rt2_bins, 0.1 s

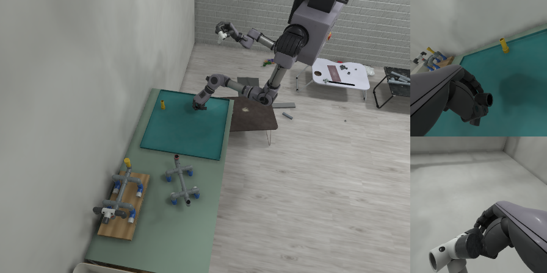R 569 -62 363, 64 76 4, 54 -49 69, 26, tips 11 27 123, 22 70 126, 5 66 127, -12 43 55, -28 40 51. L 437 375 100, 0 0 -100, -48 -88 0, 27, tips 15 -24 124, 22 -64 125, 5 -67 125, -12 -42 56, -28 -40 51. Base. Camera -180 1365 1428, 28 -50 -82, -85 -53 3

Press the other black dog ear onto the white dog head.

0 128 128 128 128 128 128 227 128 128 128 128 128 128 128 128 128 128 128 128 128 128 128 128 128 128 128 128 128 223 128 128 128 128 128 128 128 128 128 128 128 128 128 128 128 127 131 128
